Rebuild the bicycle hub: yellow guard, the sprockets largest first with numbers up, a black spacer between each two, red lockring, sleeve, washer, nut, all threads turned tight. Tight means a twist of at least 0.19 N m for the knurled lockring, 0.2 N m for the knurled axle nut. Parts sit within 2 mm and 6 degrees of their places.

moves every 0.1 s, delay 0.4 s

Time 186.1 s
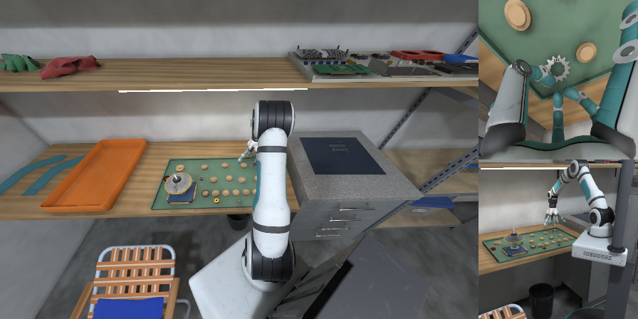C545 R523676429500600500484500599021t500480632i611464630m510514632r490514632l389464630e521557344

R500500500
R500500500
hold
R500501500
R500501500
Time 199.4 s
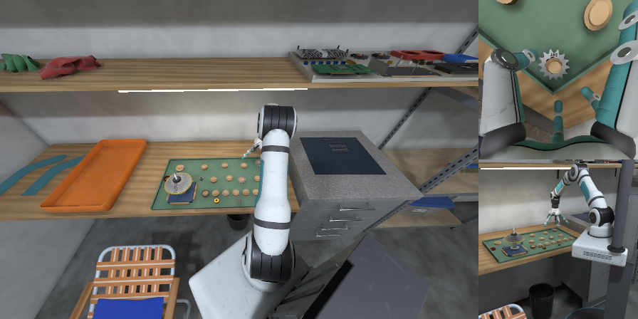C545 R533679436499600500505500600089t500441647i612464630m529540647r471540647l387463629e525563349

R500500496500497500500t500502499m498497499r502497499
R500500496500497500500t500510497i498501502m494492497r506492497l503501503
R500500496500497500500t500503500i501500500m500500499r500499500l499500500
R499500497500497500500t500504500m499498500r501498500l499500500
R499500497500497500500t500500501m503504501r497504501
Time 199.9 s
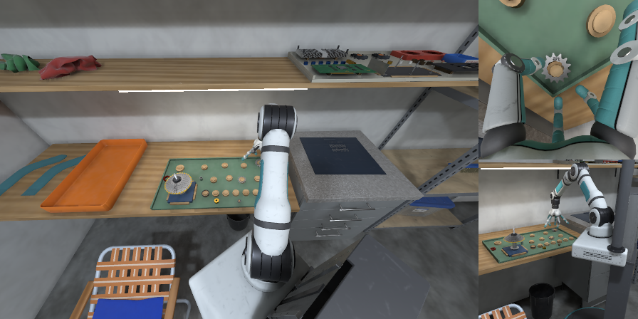C545 R533680435499600500500500600069t500455647i612464630m524533647r476534647l387463629e525563349

R499500497500497500500
R500500497
R500500497500498500500
R500499497501497500500
R499499498501497500500
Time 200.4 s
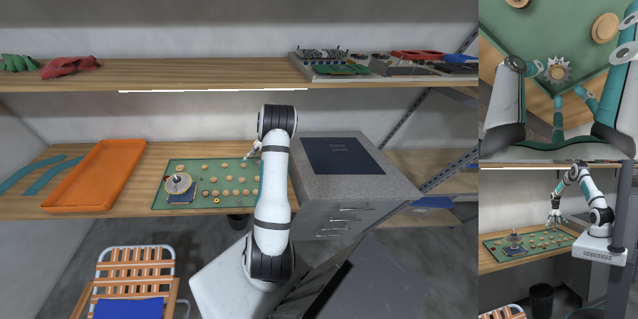C545 R532680433499600500495500600063t500459646i613464629m523532646r477532646l388464630e525562348

R500499498500497500500
R500499499500497500500
R500499499500497500500
hold
R500499498500498500500
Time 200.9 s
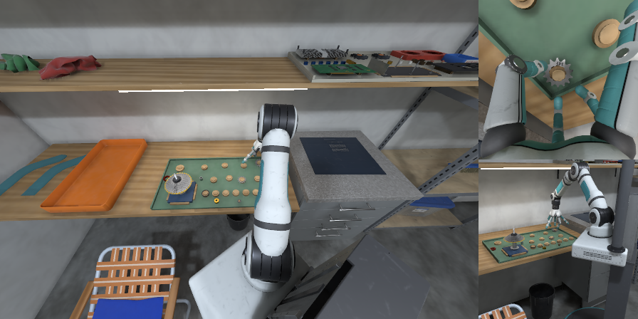C545 R532681433499600500489500599066t500459646i613464629m524533646r476533646l387463629e525562348

hold
hold
R499500504
R498501510
R496503517
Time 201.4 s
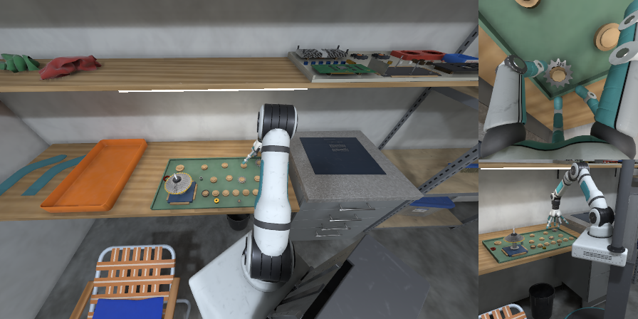C545 R532681432499600500485500599066t500459646i613464629m524533646r476533646l387463629e525561348

R496503520
R497502517
R499501510
R499504504
R500507501
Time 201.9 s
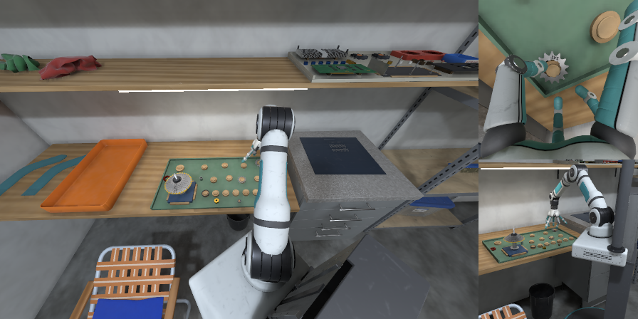C545 R531682438499600500485500599066t500459646i613464629m524533646r476533646l387463629e525565351

R500505501
R500502503
R500500504
R500499504
R500499504
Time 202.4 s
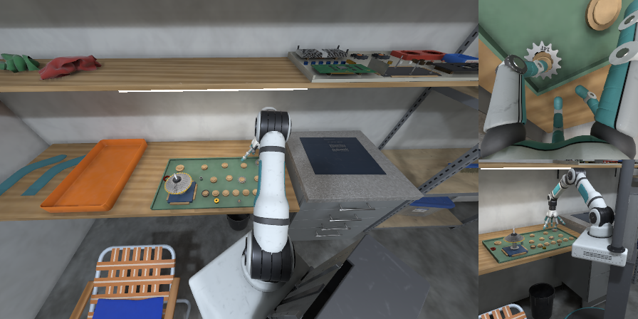C545 R530685442499600499485500599066t500459646i613464629m524533646r476533646l387463629e524570355

R500499504
R500499504
R500499504
R500498504
R500498504
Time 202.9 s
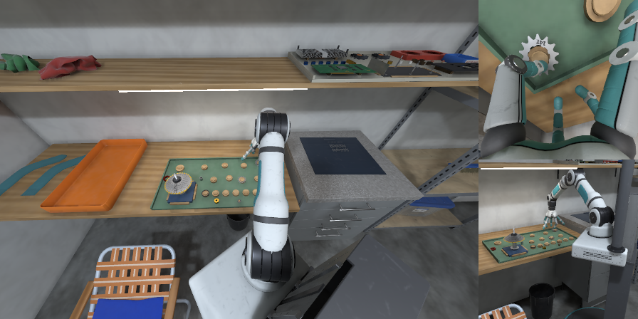C545 R530685445499600500485500599066t500459646i613464629m524533646r476533646l387463629e524572356

R500497505t500501500
R500495505
R500492503t500505499
R500490501t500507499
R500492501t500509498
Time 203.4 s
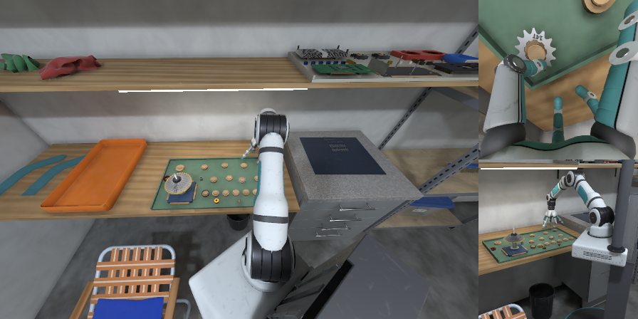C545 R530685448499600499485501599069t500455647i613464629m524533646r476533646l387463629e524575358

Rt500510498
Rt500501499
R500498499t500498500
R500498498
R501498494
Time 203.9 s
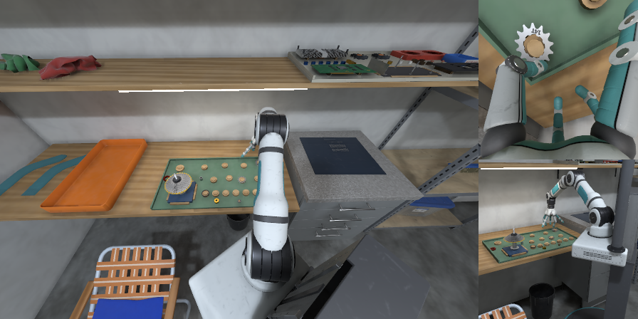C545 R530682449499600500485500599065t500461646i613464629m524533646r476533646l387463629e524575358

R501498488
R502497479
R502496471
R502496470
R502497474
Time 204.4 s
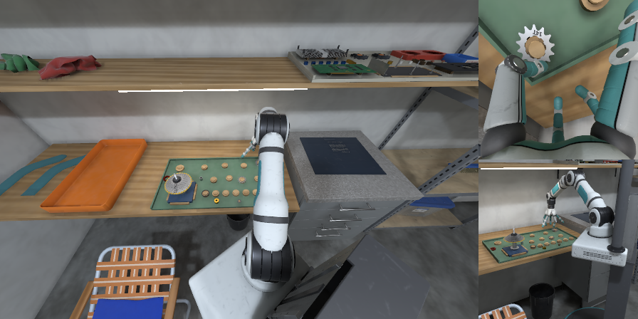C545 R531682447499600500485500599066t500459646i613464629m524533646r476533646l387463629e525572356

R501498481
R501498488
R500498494
hold
hold
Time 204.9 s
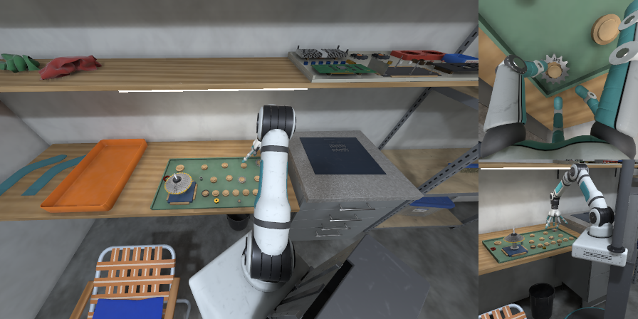C545 R532681435499600500485500599066t500459646i613464629m524533646r476533646l387463629e525563350

hold
R500499499500504500500t500502500m499498500r502498500
R500499499500509500500t500504500m498497500r502497500
R501499499500514500500r502497500
R501499499500517500500t500504500m498497500r502496500
R500499498500519500500t500504500m498497500r502497500
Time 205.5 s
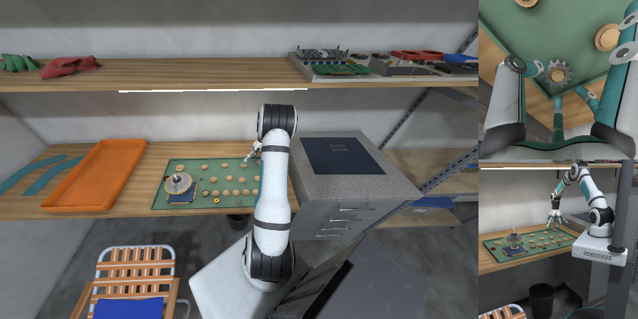C545 R532681433499600500486500599066t500459646i613464629m524533646r476533646l387463629e525562348

R500499498500519500500m498497500r503497500
R500499499500519500500t500503500m498497500r503497500
R500499499500519500500m499499500r501499500
R500499499500519500500t500511496i496501503m494492497r506492497l504501503
R500498498500519500500t500501500i500499500m499499500r500499500l500500499
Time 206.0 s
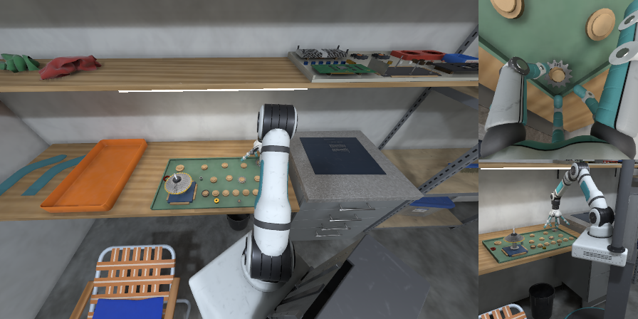C545 R532681432499600500512500599056t500465646i613464629m522530646r479529646l387464629e525562348

R500498498500519500500t500505499i499500501m497496499r503496499l501500501
R501499498500519500500t500495503i502499498m502502502r498503502l497499498
R501499498500519499500
R501499498500518499500r498502501
R500498498501518500500t500498500
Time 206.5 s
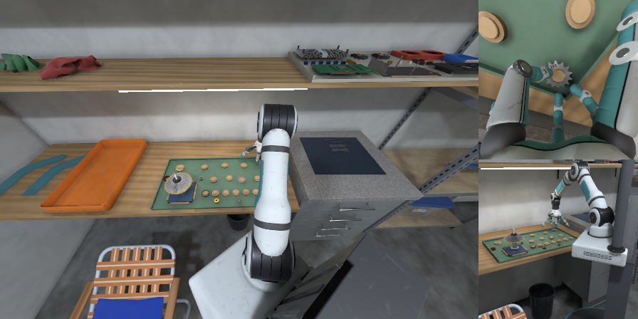C545 R532681432499600500546501589041t500473644i611464631m517524645r483523645l390464631e525561348

R500498498501519500500m500501500
R500499498500519500500
R500500498500519500500
R501499498501519501500
R501498497501519501500
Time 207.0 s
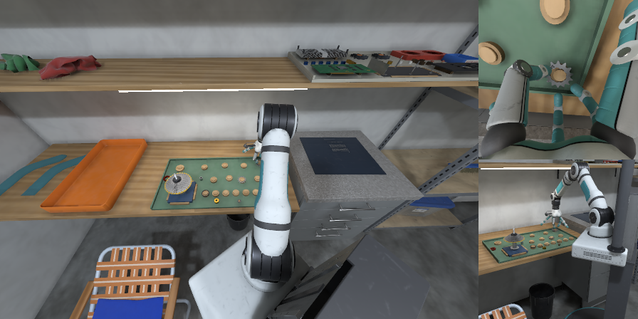C545 R532681432500600500574500568048t500468647i613463629m519525647r481526647l387463629e525561347

R501499497501519500500
R501499498501519500500
R500499498501519501500
R500499498501519501500
R501499497501519500500
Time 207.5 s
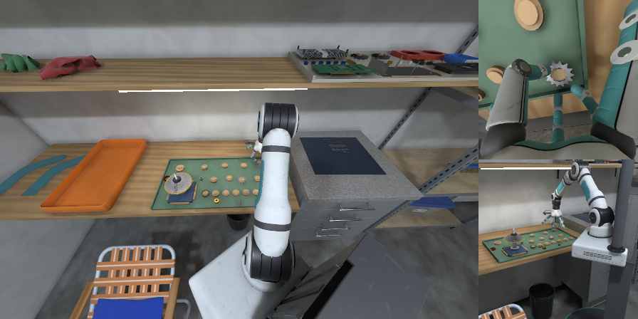C545 R533680431499600501593500537048t500468646i613463629m519526647r481526647l387463629e525560347

R501498497502519500500
R501498498502518501500
R501498499501518501500
R500500498501519501500
R500499498501519501500
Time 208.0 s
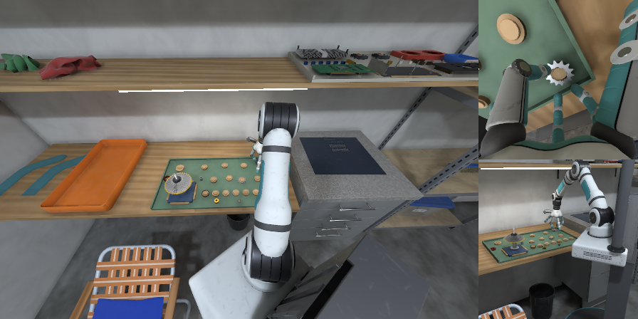C545 R533681431499600503600501502048t500468646i613463629m519526647r481526647l387463629e525559346

R500499498501519502500
R501499498501519502500
R501499498501519501500
R500498498501519501500
R499499498501519502500
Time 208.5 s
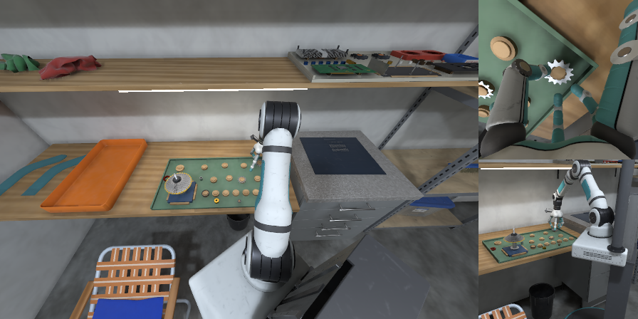C545 R533680430499600505593503464048t500468646i613463629m519526647r481526647l387463629e526558344

R500499499502519502500
R501499499502519502500
R500498499501518502500
R500499498500518502500
R500499498501519502500
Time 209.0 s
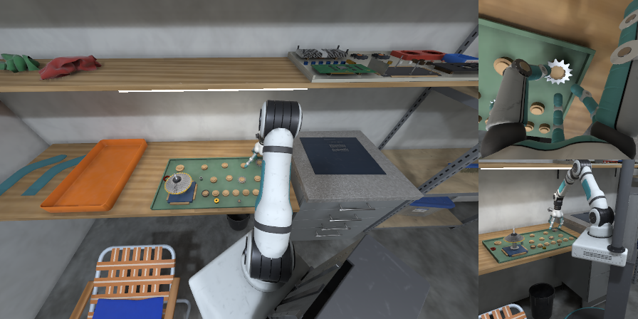C545 R533680430498600507577506436048t500468646i613463629m519526647r481526647l387463629e526557344

R501499499501519502500
R500499499501518502500
R500499498501515502500
R500500498501511501500
R500504499
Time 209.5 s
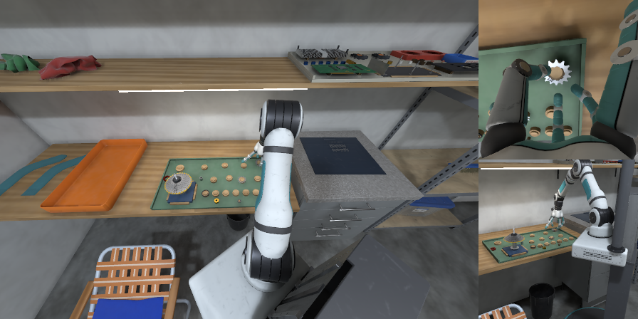C545 R533680430498599510549510414048t500468646i613463629m519526647r481526647l387463629e526556343

R500509499500501500500
R500510499
R500508499
R500505500
R500504501
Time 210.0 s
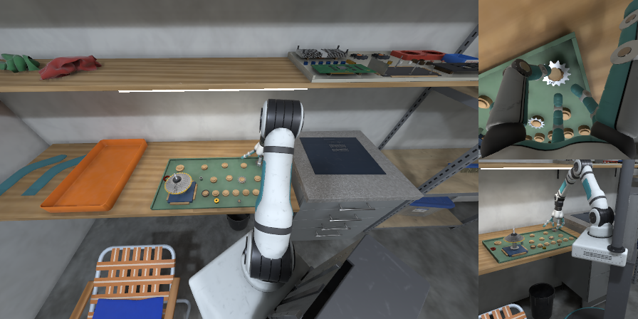C545 R533682430498599512527512405048t500468646i613463629m519526647r481526647l387463629e526557343

R499503503
R499501504
R499495503
R500489501
R500486500
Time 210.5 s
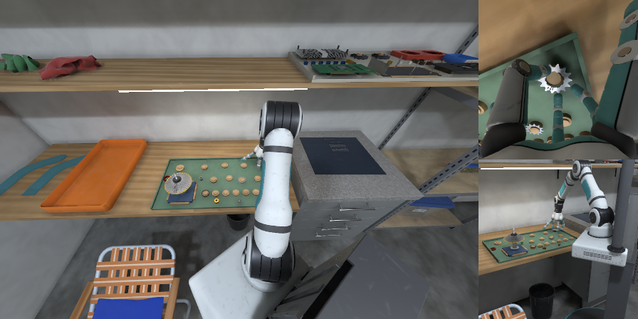C545 R533686430498599512528512405048t500468646i613463629m519526647r481526647l387463629e526558345

R500488499
R500493499
hold
hold
R500499499499497500500t500498500m501502500r499502500
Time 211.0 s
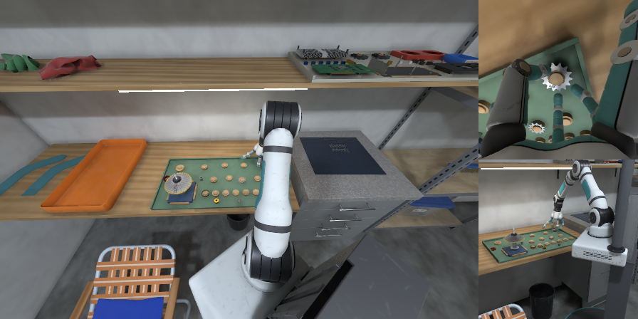C545 R533683432498599512528512405048t500468646i613463629m519526647r481526647l387463629e526558344

R500499499499493499500t500495500m503504500r497505500
R500499500499488498500t500492500m505507500r495507500
R500498500498484498500
R500499499498482498500
R499499499498482498500
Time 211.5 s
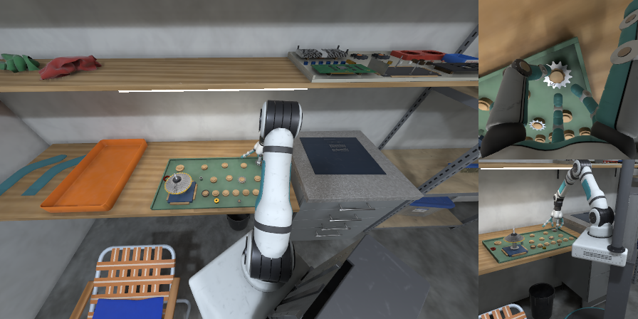C545 R533681432498599511529511405049t500467646i613463629m519526647r481526647l387463629e526557344

R499499500498482498500
R499498500497483499500
R499499499497483499500
R499498500498482499500
R499499500498482499500
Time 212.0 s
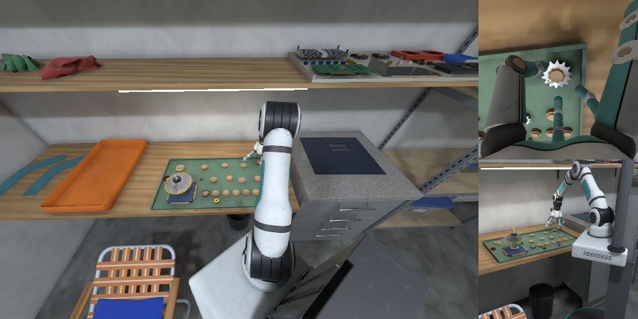C545 R533681432499600507555507417065t500459646i613463629m524533647r476533647l387463629e525559345

R500499500498483499500
R500499500498483499500
R499498500499482499500
R499498499499482500500
R499498499500483500500
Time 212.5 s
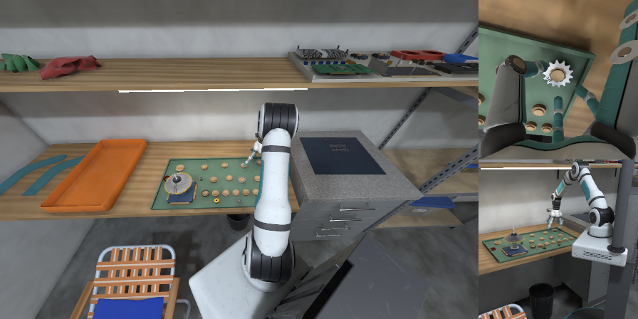C545 R532681432499600502581502442066t500459646i613463629m524533647r476533647l387463629e525561347

R500499499500483500500
R500498499500483500500
R500498500500483500500
R500499500500483500500
R499499499500486500500
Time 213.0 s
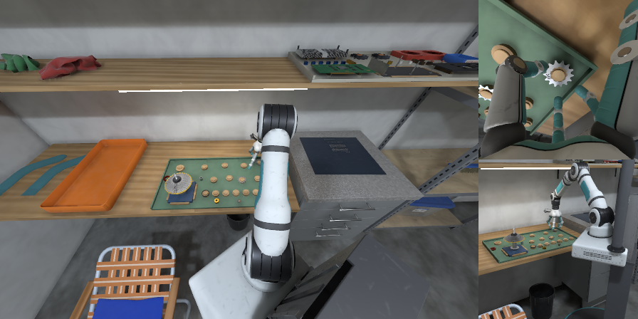C545 R532681432500600500596500471066t500459646i613463629m524533647r476533647l387463629e525562348

R499499499500490500500
hold
R500499499500498500500
hold
hold
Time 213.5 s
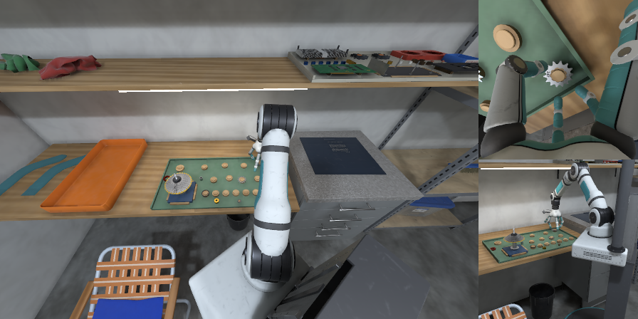C545 R532681433500600500600500499066t500459646i613463629m524533647r476533647l387463629e525562348

R500503499
R501508499
R501513498
R500515498
R500512498
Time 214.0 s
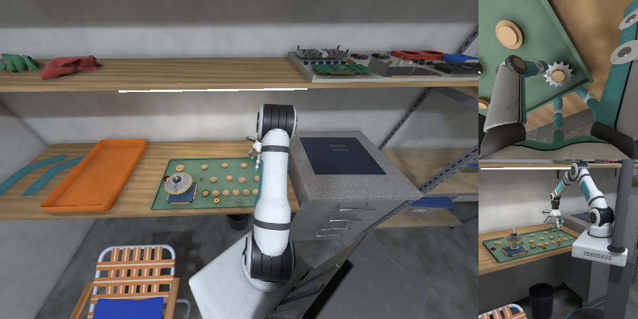C545 R532681433500600500600500504066t500459646i613463629m524533647r476533647l387463629e525562348

R500507499
R500503499
hold
hold
Rt500503500m498497500r502497500
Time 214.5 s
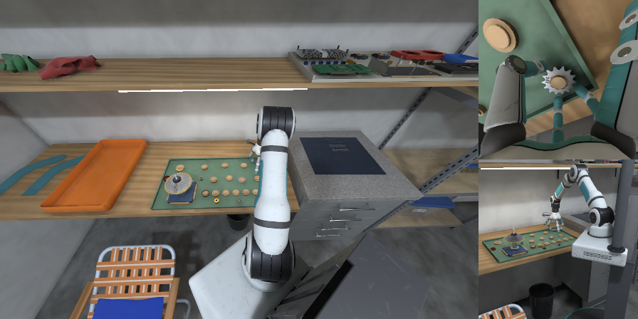C545 R532687432500600499600500504066t500459646i613463629m524533647r476533647l387463629e525565351

Rt500507500m496494500r504494500
Rm494492500r503496500
Rt500505500m497496500r503496500
Rt500499500m500500499r503496500
Rt500503499i498501502m499498499r501498499l501500501
R500498499i496501503r501499499l502501502
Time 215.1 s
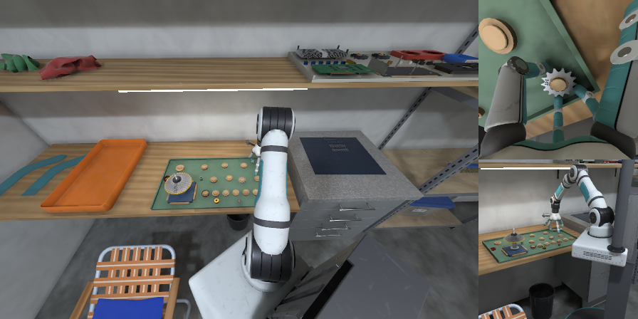C545 R532688433500600499600500504056t500464647i613463629m521529647r479529647l387463629e525565351

R500497499i495502504l503501503
R500495499i496501504
R500493499
R500490499
R500487499t500502499i500501500m499497499r500499500l501500501
R500486499
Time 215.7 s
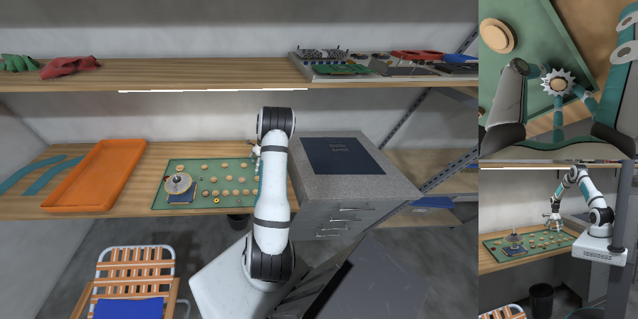C545 R532688433500600499600500504055t500465647i609465632m521529647r480528647l389464631e525565351

R500487499
R500491499
R500495499
hold
hold
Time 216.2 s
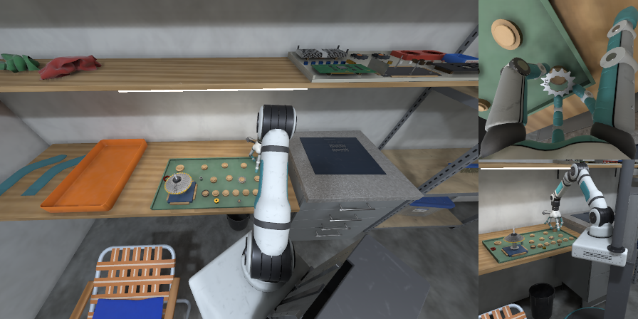C545 R532682433500600500600500504055t500464647i606466635m521529647r479528647l390464632e525562349

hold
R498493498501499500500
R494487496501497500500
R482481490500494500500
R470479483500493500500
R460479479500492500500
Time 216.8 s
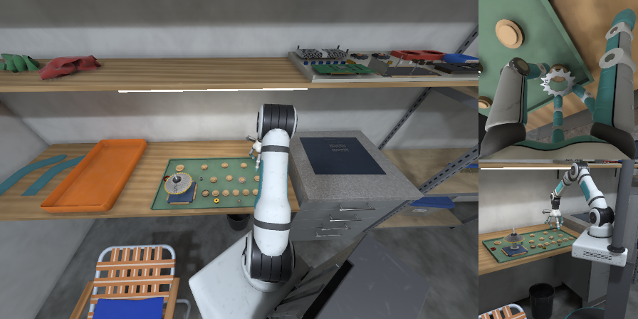C545 R532680432500600500600500504055t500464647i605467636m521529647r479528647l391464632e525562348

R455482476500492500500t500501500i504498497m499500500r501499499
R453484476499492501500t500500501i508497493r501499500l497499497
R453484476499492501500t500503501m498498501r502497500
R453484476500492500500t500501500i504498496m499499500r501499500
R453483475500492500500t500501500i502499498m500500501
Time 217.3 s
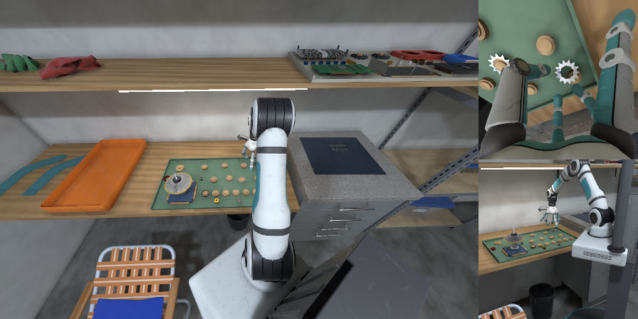C545 R515670424500600501599500517051t500467646i606466636m520526646r480528646l391464632e518552338

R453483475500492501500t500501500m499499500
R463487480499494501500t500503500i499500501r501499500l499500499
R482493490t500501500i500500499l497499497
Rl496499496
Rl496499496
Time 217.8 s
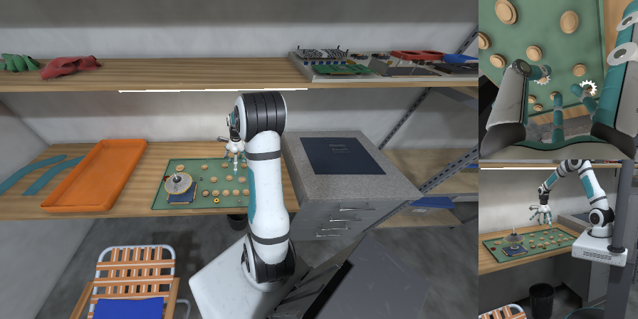C545 R490662411500600501595500532048t500468647i613463629m519526647r481526646l390464632e509545327

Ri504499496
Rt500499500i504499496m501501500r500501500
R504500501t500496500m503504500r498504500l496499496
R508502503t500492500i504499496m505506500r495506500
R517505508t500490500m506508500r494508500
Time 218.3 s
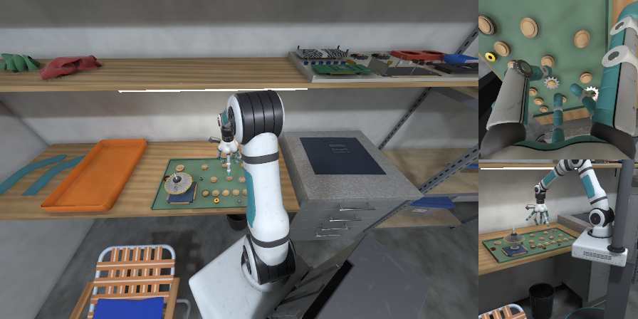C545 R485660409500600500594500534046t500469647i609464632m518525647r482525646l390464631e508544325

R527507514t500490500m506509500r493509500l497499497
R536510518t500493500
R540511521
R542513522i503499497
R543512522
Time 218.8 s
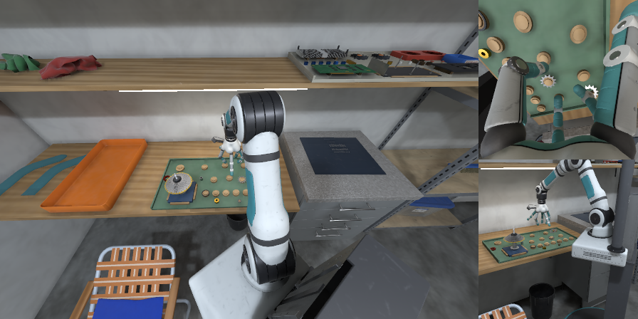C545 R492662413500600499594501534065t500459647i611464631m524533647r476533646l389464631e510546328

R541512521501500499500
R539511520i502499498
R533511517
R526511512
R516510507i500500499
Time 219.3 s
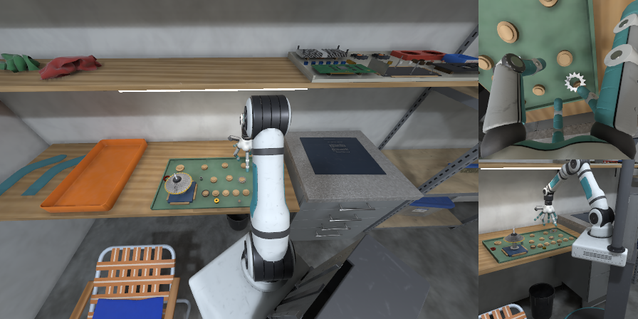C545 R513669424500600499594501534074t500455647i612464630m526537647r473537646l388464630e517552338

R508507504
R503504501
R501501499i503499497
Ri504499496
Ri504499496
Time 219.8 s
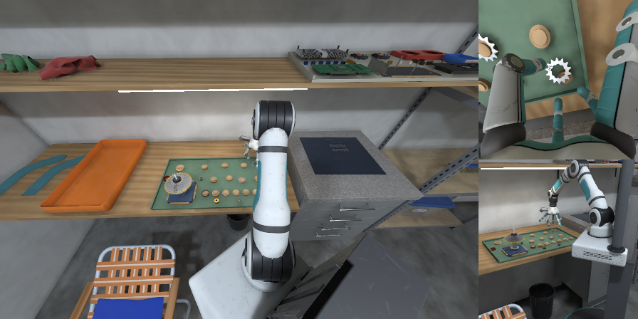C545 R525675431500600500594500534074t500455647i611464631m526537647r473537646l388464630e522558345

Rt500501500i503499497m500499500l499499499
R500499499500491500500t500504500m498496500r502497500
R500499499500479500500t500508500m496493500r504494500
R500499499500466500500t500510500m494492500r506492500l499500499
R500499499500456500500t500505500i502499498m494492500r507491500
R500499499500451500500t500505500m497496500r503496500
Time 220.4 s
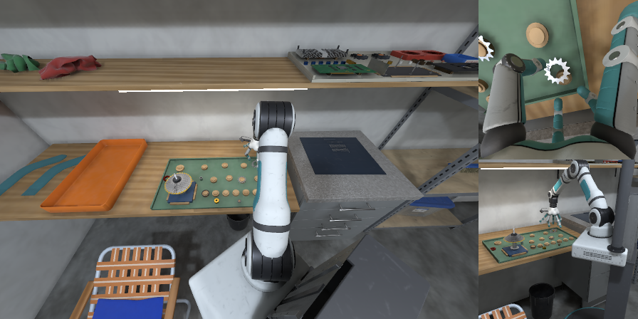C545 R526675431500600500594500534074t500455647i610464632m526537647r473537646l388464630e522558345

R500499499500450500500t500504500m497497500r503496500
R500499499500450500500t500505498m497497498r502498499
R500499499500450500500t500501500m500499500r500500501
R500499499500450500500m500499500r499500500
R500499499500450500500t500507498i500500499m497495498r503495498l500500499
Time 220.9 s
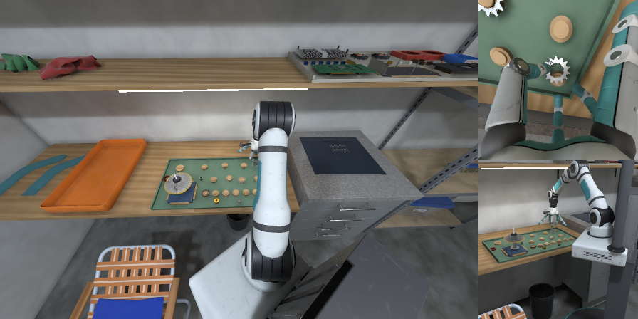C545 R525675431500600500554500584053t500465647i611464631m520527647r480528646l389464631e522558345

R501499499500450500500t500499500m500501500r500499500
R501499499500450500500t500499501i503499497m501501501l497499497
R500499499500450500500i504499496m501502501r499501501l498499498
R500498499500450500500i504499496
R500498499500453500500i504499496l496499496
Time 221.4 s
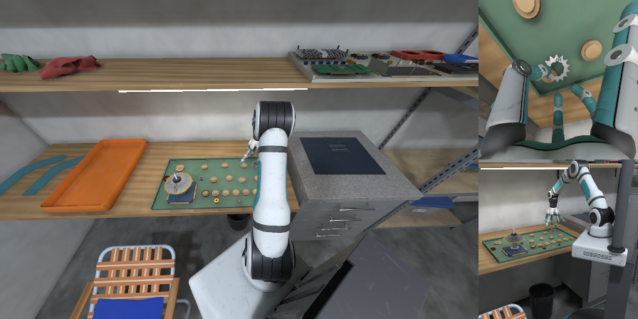C545 R525676431500600500464500593046t500469646i611464631m518525646r481526646l389464631e522558345

R500499499500457500500l496499496
R499500498501469499500i504499496
R499501498501483498500
R498504497502488496500i504499496
R497507496502487494500
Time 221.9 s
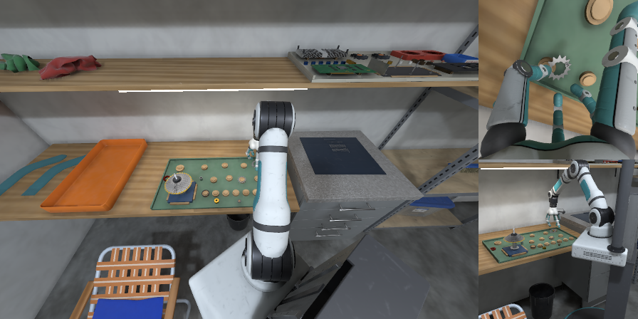C545 R526675431500600500402500521047t500468647i610464632m518525646r481525646l391465633e522558345

R496508495502486493500
R496509496502486493500
R497508495501485493500
R497506496501485493500
R498504497501488494500
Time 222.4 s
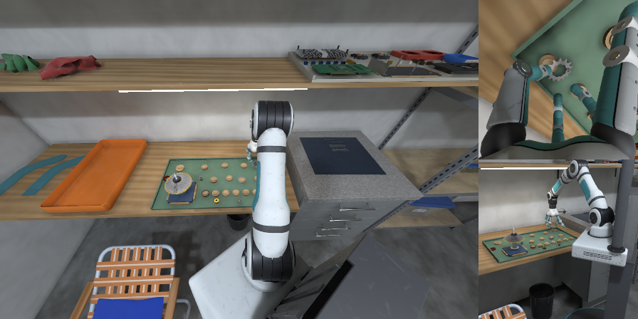C545 R525678430505600502401506490047t500468647i611464631m518525646r481525646l391465632e520558344

R499503498501491495500
R500501498500494497500
hold
hold
hold
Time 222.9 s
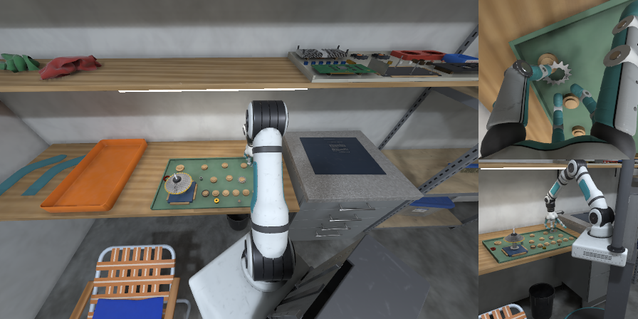C545 R524682429516598507408518465047t500468647i611464631m518525646r481525646l391465632e517557344

hold
R500503500
R499507500
R499507499
R500506499
R500504499
R501503499
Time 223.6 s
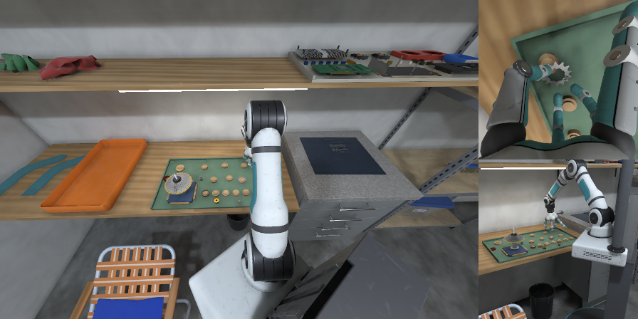C545 R524683429519598508411520460047t500468647i611464631m518525646r481525646l391465632e516558345

R502501500
R504500500t500501499
R505499501
R505499502
R505499502t500499500
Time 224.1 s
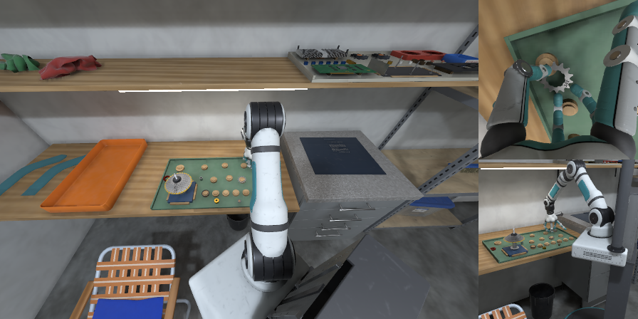C545 R523686429519598508411520460047t500468647i611464631m518525646r481525646l391465632e516559346

R505499501
R505498501
R505499501
R505499501
R505499501
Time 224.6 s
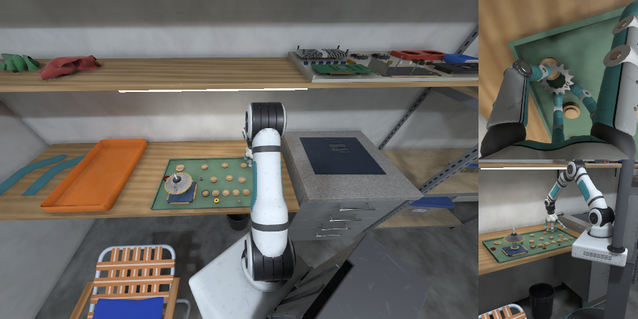C545 R526686430519598508411520460046t500469646i611464631m518525646r481525646l391465632e517560346

R505499501
R505499501
R504499501
R503499501
R502497500500500501500
